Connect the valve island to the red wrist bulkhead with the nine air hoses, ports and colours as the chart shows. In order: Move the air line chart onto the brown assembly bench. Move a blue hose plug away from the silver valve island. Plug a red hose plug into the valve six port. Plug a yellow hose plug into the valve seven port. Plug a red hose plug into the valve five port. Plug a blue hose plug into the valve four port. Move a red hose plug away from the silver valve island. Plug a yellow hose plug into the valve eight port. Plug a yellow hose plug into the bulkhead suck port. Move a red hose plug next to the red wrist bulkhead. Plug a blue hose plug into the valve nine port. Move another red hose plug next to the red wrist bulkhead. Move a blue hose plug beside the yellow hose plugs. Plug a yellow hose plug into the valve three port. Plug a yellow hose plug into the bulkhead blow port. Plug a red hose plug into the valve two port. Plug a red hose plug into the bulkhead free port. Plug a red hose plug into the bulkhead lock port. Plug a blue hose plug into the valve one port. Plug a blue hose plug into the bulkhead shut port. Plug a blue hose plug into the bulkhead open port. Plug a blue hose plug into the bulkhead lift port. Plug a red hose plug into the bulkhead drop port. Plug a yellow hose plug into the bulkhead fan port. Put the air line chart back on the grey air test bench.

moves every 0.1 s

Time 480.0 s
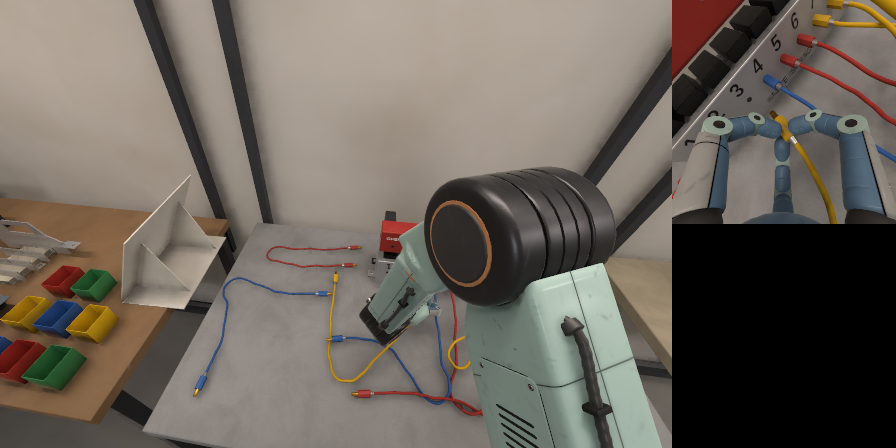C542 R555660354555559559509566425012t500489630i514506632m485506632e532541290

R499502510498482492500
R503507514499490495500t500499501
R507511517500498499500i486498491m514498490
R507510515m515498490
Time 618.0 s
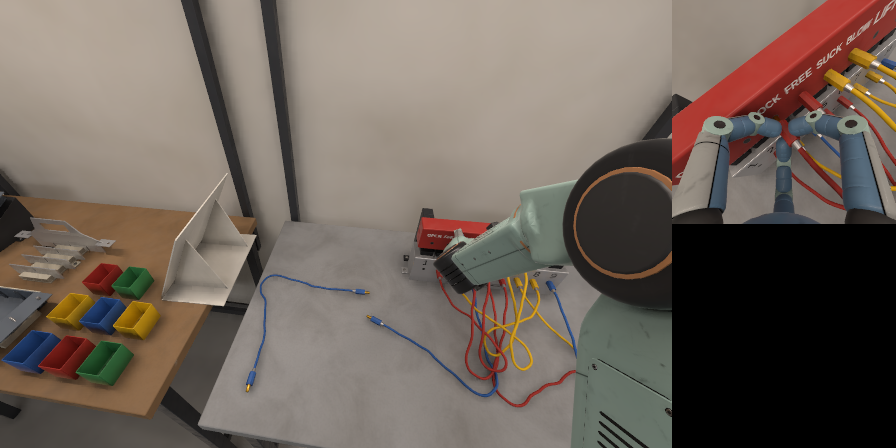C542 R585635373547556568530562428013t500488631i513507631m486508632e552530280

R501500502i480494484m520491484
R501500502504497499500t500506496
R500500501509494499500m520490483
R499500500511493499500t500505498i479494483
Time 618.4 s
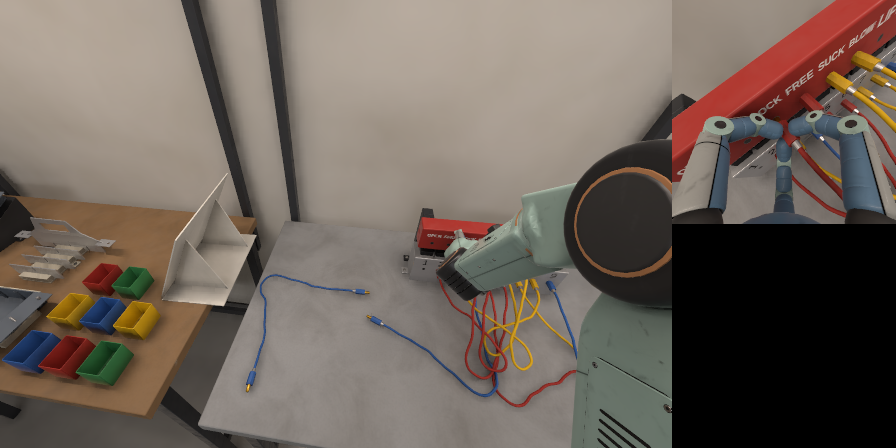C542 R585635373545551573533567433011t500490629i513507631m486508631e553531280

R499500500511493499500
R498500500511492498500t500503499m520491484
R498500500510493498500i480495484m520492484
R499500502506496499500i481495486m520493485
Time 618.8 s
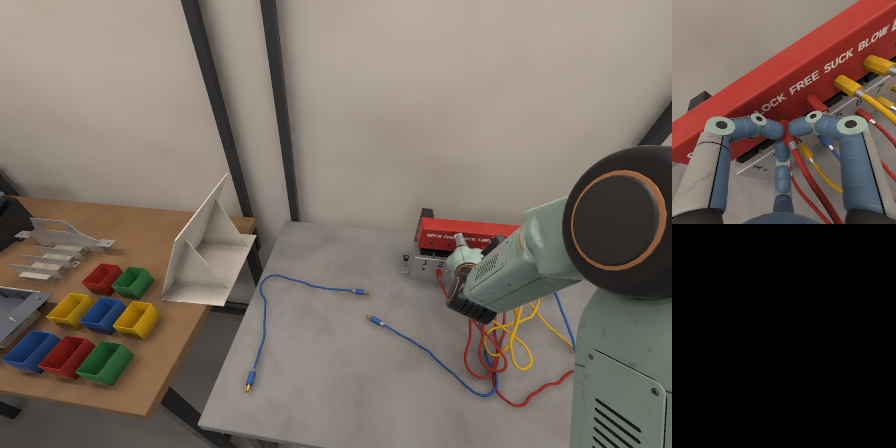C542 R584635373538537585542575448011t500491630i512507631m485507632e555533283

R500500504502498500500t500502499
R500499506i482495487m520494486
R500499507t500501500
Ri483494488m520495486
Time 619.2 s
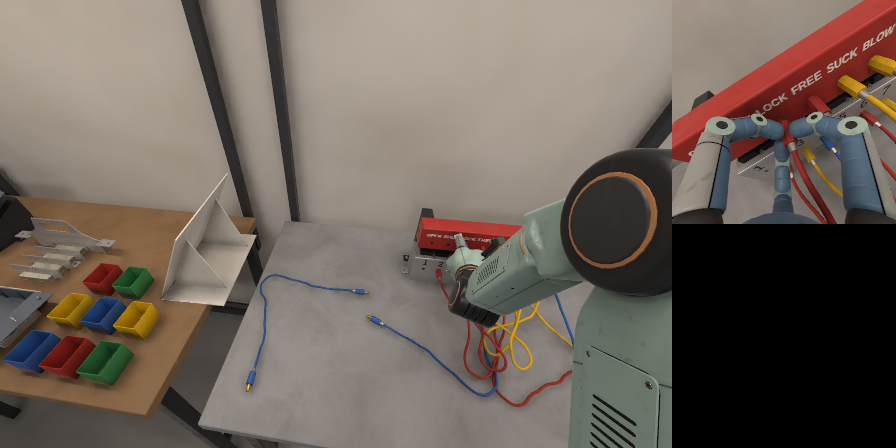C542 R584635374536536586542576450011t500491629i512509631m484507631e556534285

Rt500500501
hold
Rm520496486
Ri484494488
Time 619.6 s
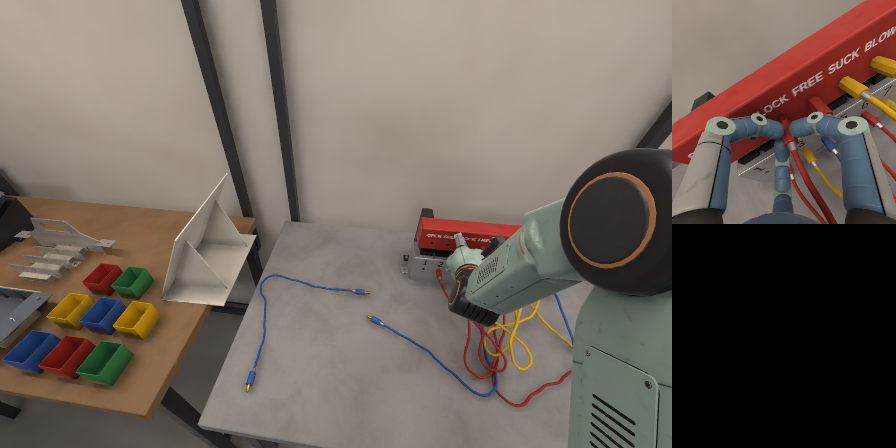C542 R584635374536536586542576450011t500491630i512509631m485506631e556534284

Rt500499500m519497487
Ri484494489
Ri488495492m515498491
Ri495498498m505499498
R500500502i501500500m499500500
Rt500497500i502501500m497501500
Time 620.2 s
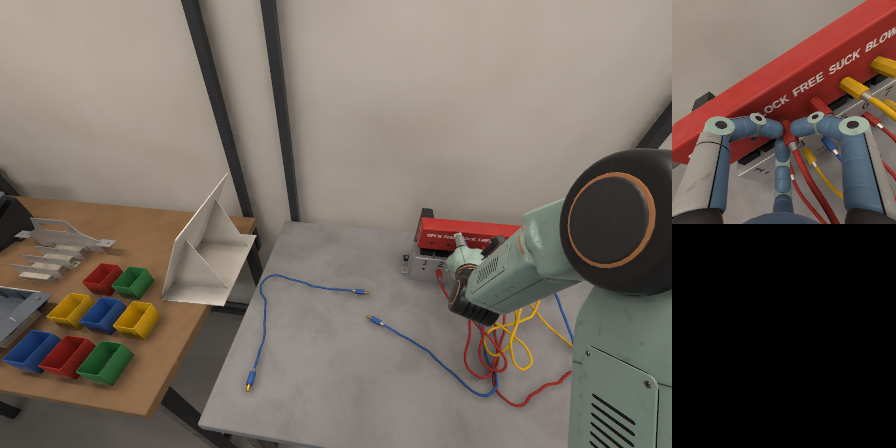C542 R584635374536536586542576450013t500490630i513509631m485507631e556534284

R501500502t500495500i504502500m495502500
Rt500489501i508504500m493506500
R500500500t500491502i507503501m497504501
Rt500493502i503501501m500502501
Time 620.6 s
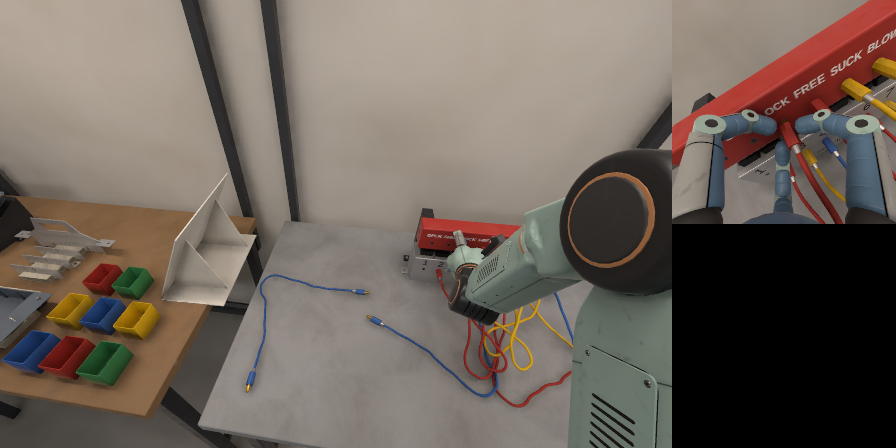C542 R584635375536536586542576450028t500481631i519512631m479511632e556534284

R500500501t500496502
Rt500496501
hold
Rt500496501
Rt500495502m500501500
R500501500t500502502i497497500m504498500
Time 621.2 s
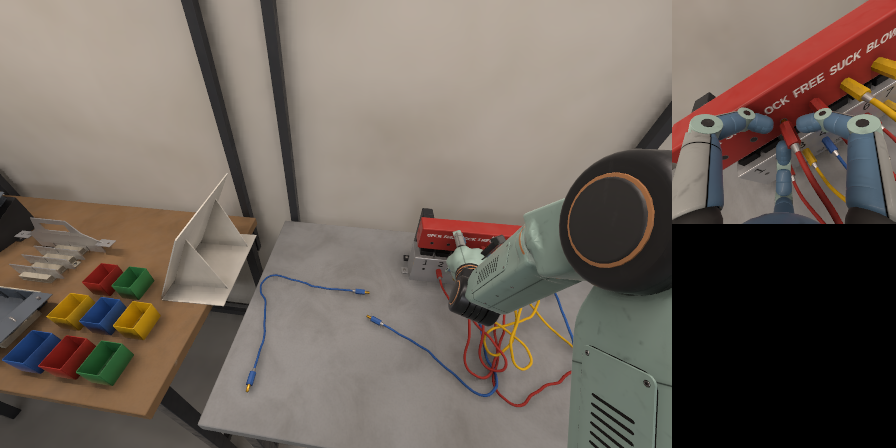C542 R584635375536536586543576451029t500478632i519512632m480511632e556534285

R499506490t500504501
R499511481i496497500m504498500
R500508485t500504500i496498500m504498500
Rt500503500i496498500m504498500
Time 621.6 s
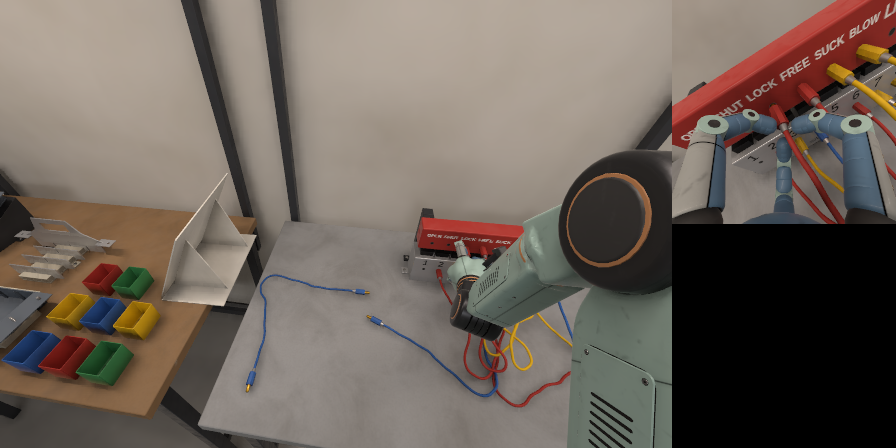C542 R584638369536536586543576451020t500482632i516509632m485509632e557535285

Rt500503500i496498500m504498500
R500500501t500498500i496498500m504497500
R500497502t500498500i496498500m504497500
R501495504i496498500m504497500
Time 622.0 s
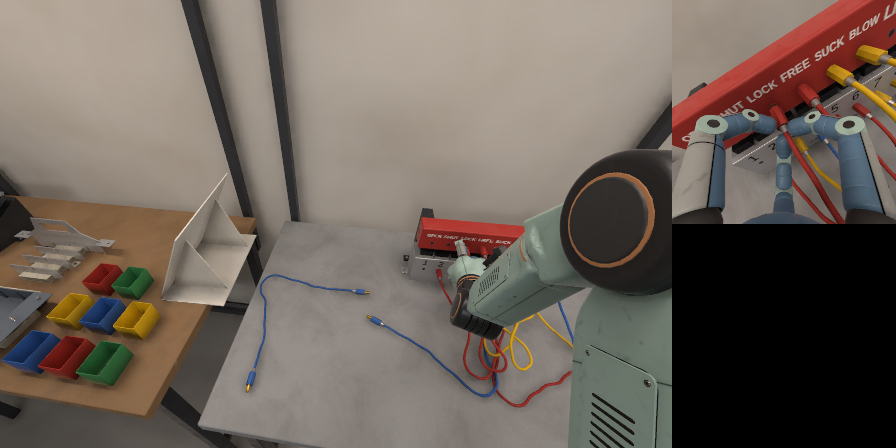C542 R584637369536536586542576450013t500482633i511507633m490506633e556534284

R501496507i501500500m504498500
R501499510t500505498i495497497m505497497
R502501511t500509495i489494492m511494492
R503501511t500507496i491494494m508495494
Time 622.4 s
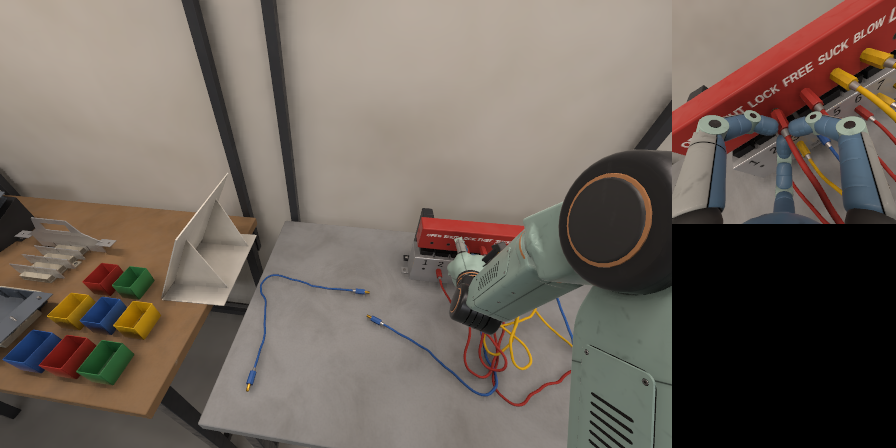C542 R584637372536536586542576450011t500484632i512508632m490506632e557535286

R501501510i490493494m509494494
R499500510t500506497
R498499510i489492493m510493493
R498497510t500507496i488492493m511493492
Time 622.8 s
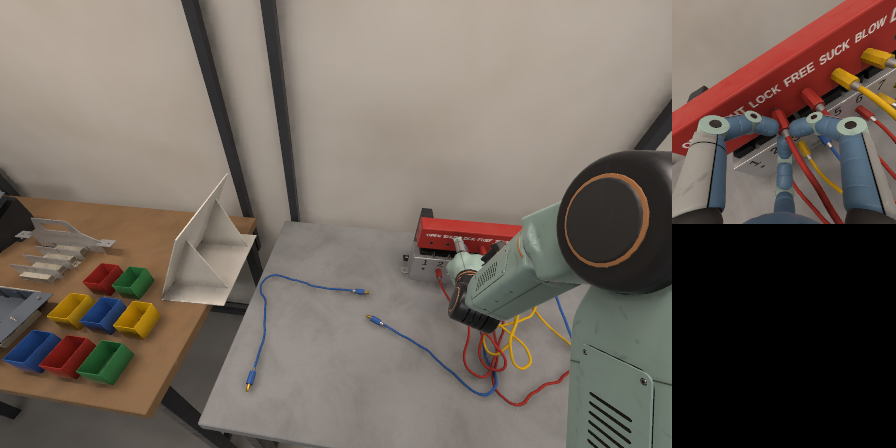C542 R584637372537536586542576450012t500485631i512509631m490507632e556535286

R499496509
R500496509t500507496i487490492m512492491
R502497509t500507496i486490491m513491490
R503498509t500507495i486489490
